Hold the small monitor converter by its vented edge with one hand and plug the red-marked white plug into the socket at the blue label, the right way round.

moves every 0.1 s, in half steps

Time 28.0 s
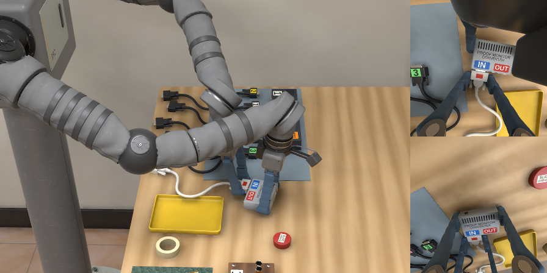C535 R529778571489599504470500405090e457716540 L513777582517598495470501405038e474678656

R498502500 L502498498502498504500
R496502502 L504498498
R494502502 L506500498
R492502504500498500500 L508500498500498498500
L510500497
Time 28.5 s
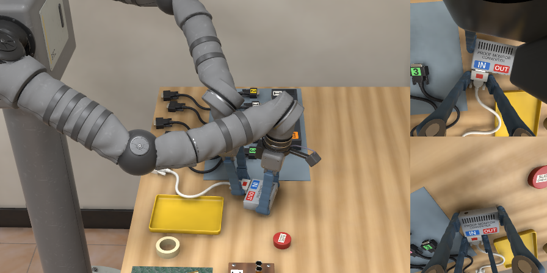C535 R529778570490599503470500405090e457716540 L512777581515599497472501404038e473679654

R492502506500496502500
L512500497
R490502507
hold
hold
hold
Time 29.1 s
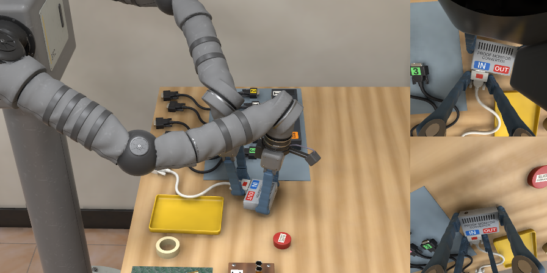C535 R528777571490599503470500405090e457716539 L512777581515599497472501404038e473679654

R492506506502496506500
R490508507502496508500 L514500497
R488508507502496508500
R488508507502496506500 L516500497
R486508509
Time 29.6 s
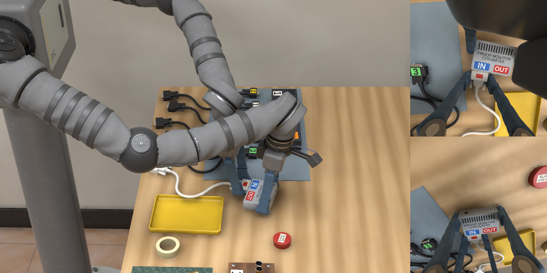C535 R528777571487599504470500404090e458715541 L513777581515599497472501404038e473679654

L516500497498500496500
hold
hold
hold
R490506507 L512500499
R494506504500498502500 L506500500500500498500
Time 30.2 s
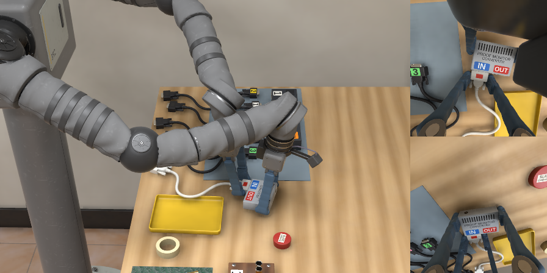C535 R528777571486599504471500404090e458715541 L513777581515599496472501404038e473679654

R498504502500500502500 L502500500500500500500
R502502500 L498498502
hold
L496500500500500500500
L496500500
hold
hold
R500500500500500500500
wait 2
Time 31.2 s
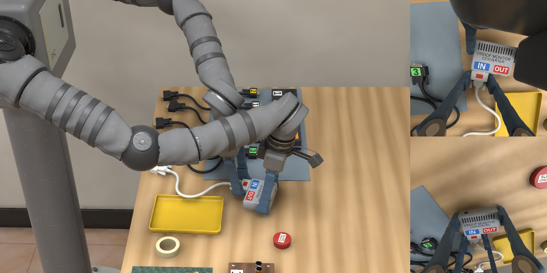C535 R528777571485599505471500404090e458715542 L513777581515599496472501404038e473679654

hold
R500500500
hold
hold
hold
R500500500500500500526 L498500500500500500523
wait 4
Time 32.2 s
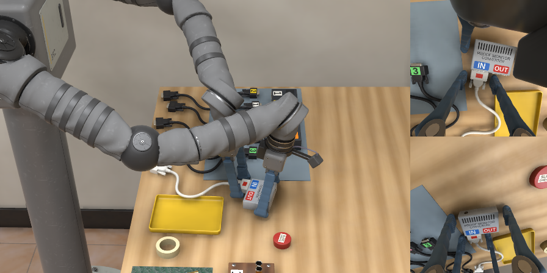C535 R528777571485599505471500404116e458715542 L512777581515599496472501404061e473679654

hold
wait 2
R502496500 L498494500
R510478495500502500500 L492478502
R518458491 L482456507
R523432485 L473430514
